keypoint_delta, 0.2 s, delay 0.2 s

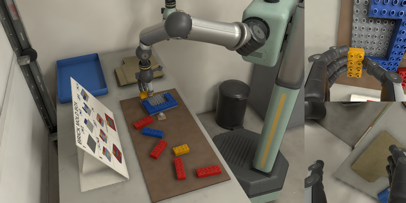R 70 705 1487, 0 100 0, -52 0 -85, 126, tips 0 -75 145, 23 74 147, 0 74 147, -23 74 147. L -74 870 1140, 1 100 1, 42 0 -91, 25, tips 0 22 144, 23 -21 147, 0 -21 146, -23 -21 146. Base. Camera 938, -4 64 77, 100 6 0

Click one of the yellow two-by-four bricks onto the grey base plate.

R500500500500500500500500500 L501516493492501519504500493t500468485i500520492m500519493r500520493 B500500500
